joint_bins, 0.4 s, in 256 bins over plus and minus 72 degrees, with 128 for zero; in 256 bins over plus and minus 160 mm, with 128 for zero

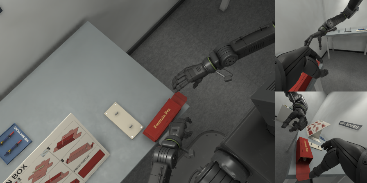R joints 34 61 -75 124 66 -14 -9, 358 -58 108, 6 46 -89, 44 78 44, 81, tips 12 -7 104, 18 86 105, 3 87 105, -11 87 102, -24 85 87. L joints 2 62 -52 138 56 -27 15, 244 52 112, -26 -53 -81, -69 68 -22, 15, tips 13 -20 105, 13 -59 105, 5 -36 62, -9 -34 55, -18 -33 50. Torso joints 784. Base. Camera 162 405 1467, 23 -23 -95, -74 -68 -1

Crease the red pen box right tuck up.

128 128 128 128 128 128 128 255 128 128 128 128 128 128 128 128 128 128 128 128 128 128 128 139 115 122 130 74 94 188 47 128 128 128 128 128 128 128 128 128 128 128 128 128 128 128 128 128 128 128
